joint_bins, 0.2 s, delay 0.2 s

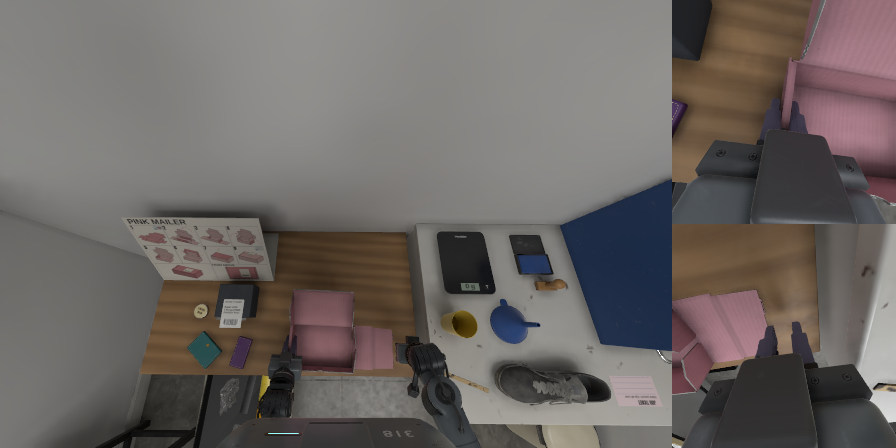R joints -48 9 -9 115 3 -65 12, 122 -227 851, 1 0 -100, -4 -100 0, 23. L joints -53 4 -21 97 21 0 -2, 145 151 834, 69 -2 -72, -5 -100 -3, 13. Torso joints 641. Base. Head 0 69. Camera 216 0 1748, 36 0 -93, 0 -100 0

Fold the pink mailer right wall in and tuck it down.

128 129 127 128 129 128 128 64 128 128 128 128 128 128 128 0 128 128 128 128 128 128
